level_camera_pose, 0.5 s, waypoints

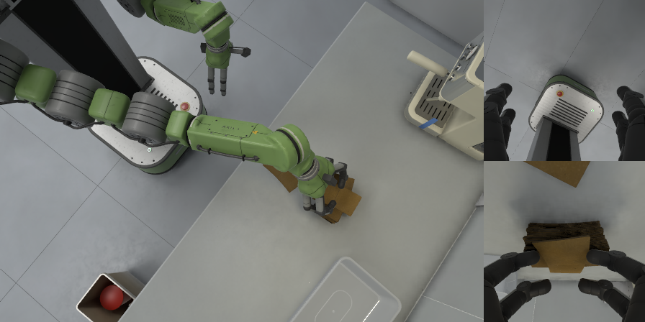R 213 837 79, 54 79 -29, 46 1 89, 52, tips 18 -35 133, 18 33 131, -18 24 129, -18 -24 129. L -79 973 484, 0 100 0, -15 0 -99, 126, tips 18 74 147, 18 -74 147, -18 -74 147, -18 74 147. Camera 1702, -2 98 19, 100 2 0
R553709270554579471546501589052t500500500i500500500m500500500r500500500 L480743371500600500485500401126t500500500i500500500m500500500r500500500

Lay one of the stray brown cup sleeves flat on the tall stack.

R553708270554579471546501589054t500499501i500501502m500502500r500498500
